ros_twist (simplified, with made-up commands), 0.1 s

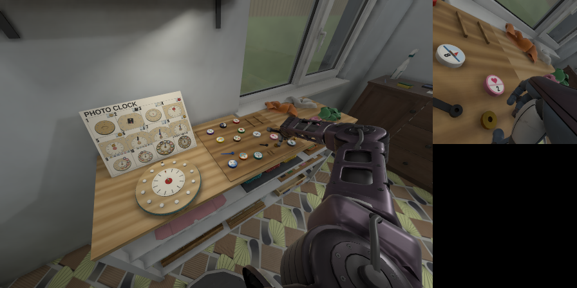R 460 -625 40, 1 -4 -100, 58 -82 4, 25, tips 13 13 90, 14 65 91, 5 36 63, -8 34 55, -18 33 50. Base. Camera 123 -45 555, 64 -37 -67, -50 -87 0

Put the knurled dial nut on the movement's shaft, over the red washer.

twist: {linear: {x: 0.014, y: 0.005, z: -0.054}, angular: {x: 0.00, y: 0.00, z: -0.04}}
gripper: {position: 0.026}
thumb: {thumb_x: 0.000, thumb_y: 0.000, thumb_z: 0.000}
index: {index_x: 0.000, index_y: 0.000, index_z: 0.000}
middle: {middle_x: 0.000, middle_y: 0.000, middle_z: 0.000}
ring: {ring_x: 0.000, ring_y: 0.000, ring_z: 0.000}
little: {little_x: 0.000, little_y: 0.000, little_z: 0.000}
cmd_vel: {linear: {x: 0.000, y: 0.000}, angular: {z: 0.00}}
